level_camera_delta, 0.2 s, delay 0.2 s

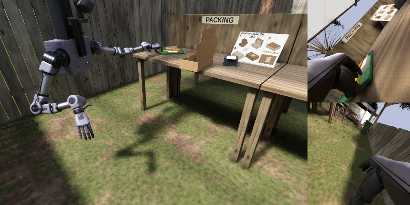R -439 683 871, 7 100 -2, 51 -5 -86, 96, tips 15 -12 123, 26 105 124, 5 106 125, -16 106 122, -40 102 103. L 66 449 2121, 46 77 44, -82 56 -12, 25, tips 15 -28 124, 22 -67 125, 5 -68 125, -11 -40 66, -27 -38 60. Base. Camera 1332, -1 48 88, 100 3 0

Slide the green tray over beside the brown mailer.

Rt500500500 L500506501500500500501t500501500i500500500m500500500r500500500l500500499 B500500500
